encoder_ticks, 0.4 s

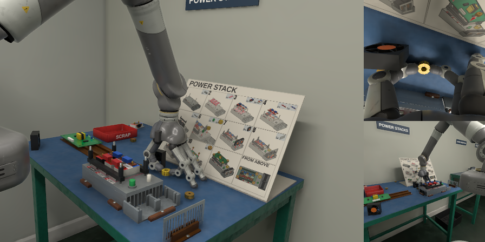R joints 19 44 12 104 -26 40 81, 595 -92 7, 0 -1 -100, 4 -100 1, 23, tips 0 -26 158, 30 114 166, 0 21 159, -30 113 166. Torso joints 748. Base. Camera -133 -564 391, 84 49 -24, 52 -85 6
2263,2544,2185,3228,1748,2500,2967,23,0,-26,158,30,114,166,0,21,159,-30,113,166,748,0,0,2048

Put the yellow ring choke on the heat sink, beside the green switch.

2297,2518,2220,3236,1733,2535,2928,9,0,-23,156,30,111,168,0,17,158,-30,103,172,747,0,0,2048
